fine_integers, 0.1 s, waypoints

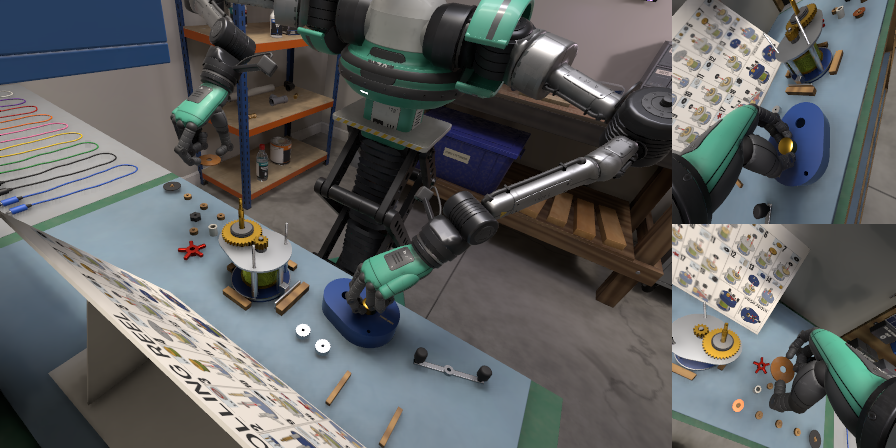R 490 -134 199, 1 11 -99, 100 0 1, 22, tips 17 21 107, 17 72 107, 6 43 70, -10 41 62, -22 39 56. L 468 239 65, 2 -2 -100, -74 68 -2, 20, tips 15 -30 124, 24 -65 125, 6 -65 124, -10 -43 56, -22 -42 51. Base. Camera 857 358 525, -70 -38 -60, -56 82 12
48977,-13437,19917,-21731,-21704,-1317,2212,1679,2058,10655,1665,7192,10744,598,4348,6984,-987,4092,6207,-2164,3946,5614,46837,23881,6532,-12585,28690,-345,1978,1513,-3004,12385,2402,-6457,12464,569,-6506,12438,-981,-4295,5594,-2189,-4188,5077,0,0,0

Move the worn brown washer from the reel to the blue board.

47661,-17850,17515,-21752,-21577,-1240,2071,1655,2143,10660,1671,6928,10658,603,4348,7018,-993,4105,6197,-2048,4010,5664,46836,23890,6576,-12742,28651,-355,536,1675,-4900,11787,2237,-5459,12139,650,-5714,12138,-991,-4319,5589,-2138,-4145,5107,-16,-2,2
